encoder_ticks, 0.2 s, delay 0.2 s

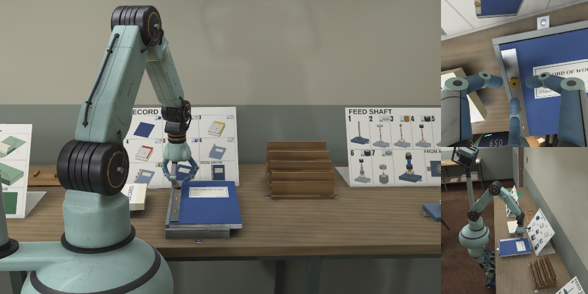R joints 20 31 112 4 32 107, 427 -160 71, 1 0 -100, -64 -76 -1, 42, tips 0 -29 133, 25 15 133, -24 15 133. Torso joints 313. Base. Camera -915 -233 683, 94 -5 -34, -5 -100 1
2279,2399,3325,2091,2412,3262,42,0,-29,133,25,15,133,-24,15,133,313,0,0,2048

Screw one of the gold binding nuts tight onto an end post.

2279,2400,3325,2091,2412,3250,38,0,-25,133,22,13,133,-22,13,132,313,0,0,2048
